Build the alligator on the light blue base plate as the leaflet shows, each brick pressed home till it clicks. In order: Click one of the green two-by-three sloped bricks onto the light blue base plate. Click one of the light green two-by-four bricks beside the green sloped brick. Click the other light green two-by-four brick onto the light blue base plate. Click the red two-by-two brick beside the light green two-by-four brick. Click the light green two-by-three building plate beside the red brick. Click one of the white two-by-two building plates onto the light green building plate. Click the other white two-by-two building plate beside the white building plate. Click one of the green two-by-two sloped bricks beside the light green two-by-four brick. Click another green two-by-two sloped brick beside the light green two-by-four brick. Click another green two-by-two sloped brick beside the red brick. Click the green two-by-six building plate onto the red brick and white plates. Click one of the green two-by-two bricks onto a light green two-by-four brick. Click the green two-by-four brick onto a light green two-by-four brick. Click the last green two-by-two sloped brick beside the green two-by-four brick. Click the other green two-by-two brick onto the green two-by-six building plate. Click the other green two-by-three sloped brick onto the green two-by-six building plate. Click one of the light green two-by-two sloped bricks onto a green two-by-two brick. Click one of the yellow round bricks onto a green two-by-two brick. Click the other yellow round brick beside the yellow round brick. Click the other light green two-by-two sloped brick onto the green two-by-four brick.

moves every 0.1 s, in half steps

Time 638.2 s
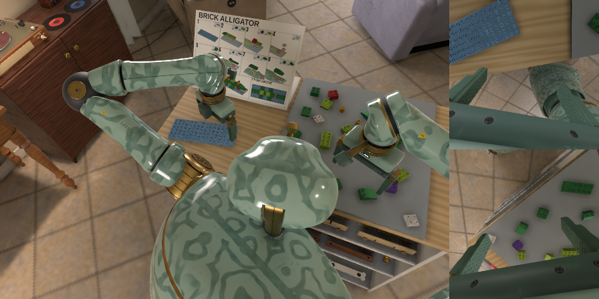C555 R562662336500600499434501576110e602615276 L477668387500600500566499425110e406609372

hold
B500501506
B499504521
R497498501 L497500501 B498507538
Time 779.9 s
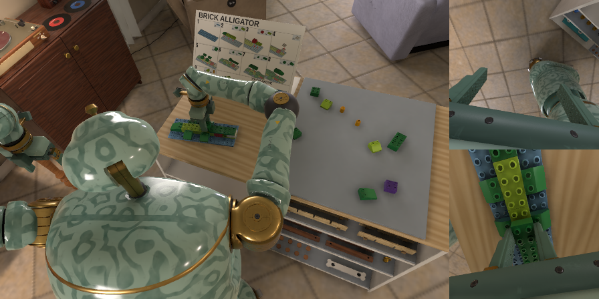C555 R461705418502600499524501597030e521646380 L353668359501600500600499495110e315610297

R499504497
R499508497
R499514497
R499522497
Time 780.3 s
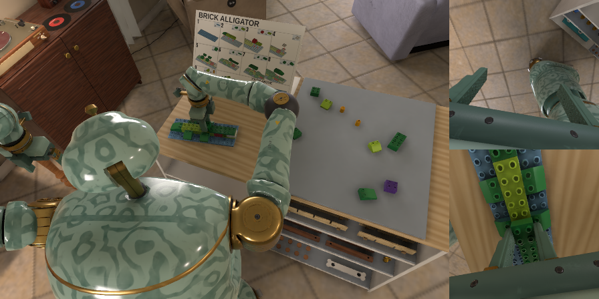C555 R461705418502600499524500597030e521646380 L353668359500600500600500495110e315610297

R499524497
hold
hold
R499510497
R498498496
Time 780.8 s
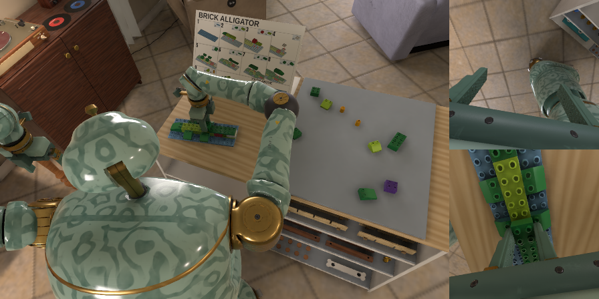C555 R461705418502600499524501597030e521646381 L353668359501600500600499495110e315610297

R498496496500498500500
hold
R501498498500500500500
R503502499
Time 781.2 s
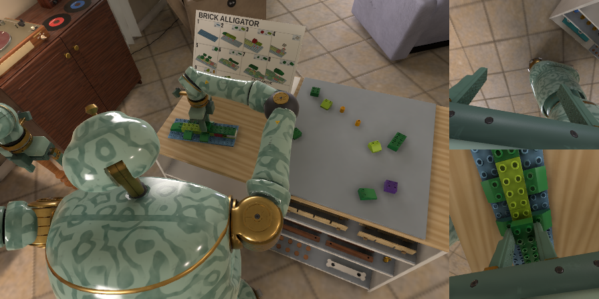C555 R460705418502600499523501597030e521646381 L353668359500600500600500495110e315610296

R501502498
R499502497
R499502497
R498506499
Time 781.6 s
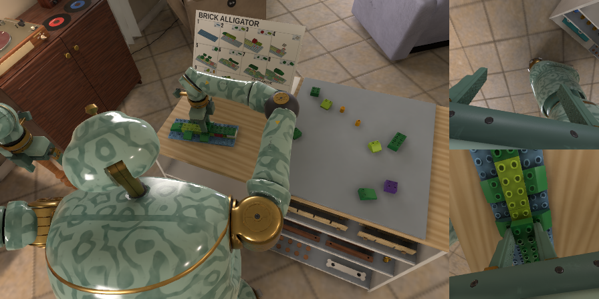C555 R460706417502600499523501597030e521646380 L353668359500600500600500495110e315610297

R500512500
R500520500
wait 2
R501518498
R501520498
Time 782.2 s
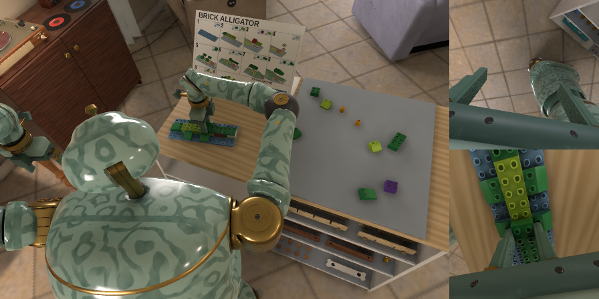C555 R460706417502600499523500597030e521646380 L353668359501600500600499495110e315610297

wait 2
R501512498
R501504498500500500510
R501502498
hold
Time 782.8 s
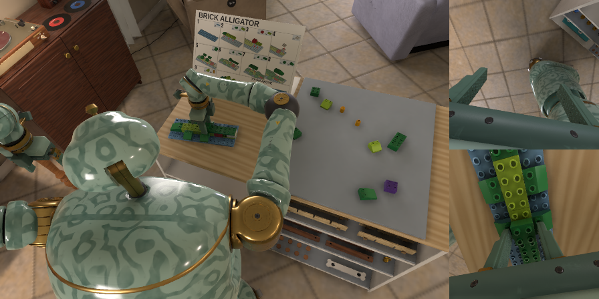C555 R461707417502600499523500597040e521647381 L353668359501600500600499495110e315610297

hold
R498498499
hold
hold
hold
